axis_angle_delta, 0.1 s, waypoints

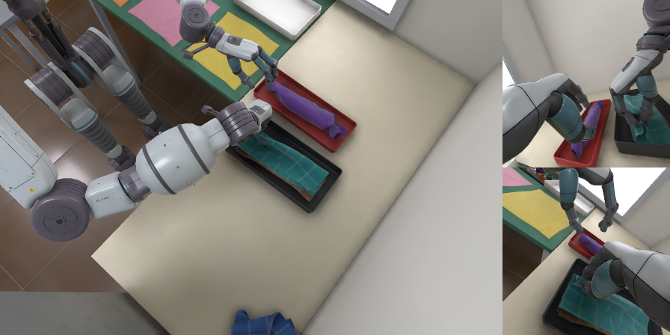R 487 215 68, -1 -6 -100, -4 100 -6, 0, tips 22 53 151, 30 71 154, 6 67 153. L 418 328 134, 59 0 -81, -73 -41 -54, 44, tips 22 -26 153, 30 -90 155, 6 -91 154. Base. Camera 784 -165 1047, -22 27 -94, 78 63 0

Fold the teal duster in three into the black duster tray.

right position: 0.0 -0.1 0.4; rotation: -1.00 -0.02 0.01 6.0; gripper: 0.1; thumb: 0.1 1.1 -0.4; index: 0.0 -1.1 -0.4; middle: -0.1 0.0 -0.1
left position: 0.0 0.0 0.0; gripper: 4.4; thumb: 0.0 0.0 0.0; index: 0.0 0.1 0.0; middle: 0.0 0.0 0.0
base: 0.0 0.0 0.0
